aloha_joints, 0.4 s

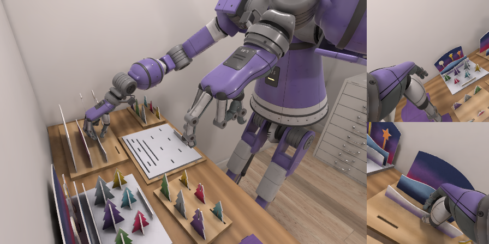R joints 45 42 -38 78 31 -42 28, 582 -309 856, 14 0 -99, 99 -1 14, 13, tips 15 33 124, 23 61 126, 6 61 125, -10 40 66. L joints 118 63 -95 125 65 -75 66, 462 202 1136, 0 0 -100, -100 0 0, 96, tips 15 12 123, 23 -106 124, 6 -106 125, -10 -41 66. Torso joints 508. Base. Camera 688 436 1337, -47 -71 -52, -84 54 3
[2.058, 1.095, -1.663, 2.174, 1.142, -1.310, 1.146, 1.00, 0.015, 0.012, 0.123, 0.023, -0.106, 0.124, 0.006, -0.106, 0.125, -0.010, -0.041, 0.066, 0.786, 0.737, -0.671, 1.354, 0.546, -0.737, 0.485, 0.14, 0.015, 0.033, 0.124, 0.023, 0.061, 0.126, 0.006, 0.061, 0.125, -0.010, 0.040, 0.066, 0.508, 0.000, 0.000, 0.000]

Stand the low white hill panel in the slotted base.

[2.058, 1.095, -1.663, 2.174, 1.142, -1.309, 1.145, 1.00, 0.015, 0.012, 0.123, 0.023, -0.106, 0.124, 0.005, -0.106, 0.125, -0.010, -0.041, 0.066, 0.777, 0.727, -0.672, 1.340, 0.523, -0.722, 0.490, 0.14, 0.015, 0.033, 0.124, 0.023, 0.061, 0.126, 0.006, 0.061, 0.125, -0.010, 0.040, 0.066, 0.508, 0.000, 0.000, 0.000]
